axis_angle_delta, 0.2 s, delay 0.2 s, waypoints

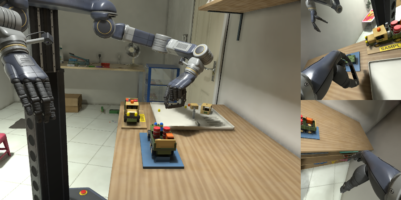R 400 -287 203, 0 0 -100, 100 0 0, 96, tips 15 -12 123, 21 106 124, 4 106 125, -13 107 122, -28 104 102. L 488 239 130, 0 1 -100, 38 93 1, 44, tips 15 -6 125, 14 -87 125, 6 -45 63, -10 -42 56, -22 -42 51. Base. Camera 928 -538 387, -57 78 -27, 80 60 6

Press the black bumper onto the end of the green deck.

right position: 0.0 0.0 0.0; rotation: 0.51 -0.86 -0.05 0.1
left position: -2.8 -8.5 -2.6; rotation: -0.02 0.00 -1.00 23.0; gripper: 2.9; thumb: 0.2 -3.6 -0.6; index: 0.4 3.6 -0.7; middle: 0.0 0.0 0.0; ring: 0.0 0.0 0.0; little: 0.0 0.0 0.0
base: 0.0 0.0 0.0
